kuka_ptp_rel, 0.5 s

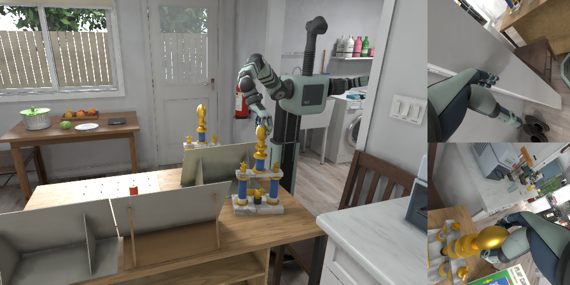R joints 149 43 -21 65 -18 -49 -52, 528 -535 1158, 0 -3 -100, 94 34 -1, 45, tips 13 6 104, 21 64 105, 5 63 105, -8 36 47. L joints 98 132 100 136 72 -27 -117, 218 400 1048, 0 1 -100, -77 64 0, 81, tips 13 10 103, 18 -89 104, 3 -90 105, -11 -90 102. Torso joints 811. Base. Camera 1507 -1069 1507, -89 29 -34, 31 95 1

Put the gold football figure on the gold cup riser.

R: PTP_REL {A1 -0.12, A2 0.06, A3 0.00, A4 -0.09, A5 0.00, A6 -0.11, A7 0.02}
R: GRIP(29.6)
L: PTP_REL {A1 0.00, A2 -0.05, A3 -0.01, A4 -0.01, A5 -0.01, A6 0.02, A7 0.04}
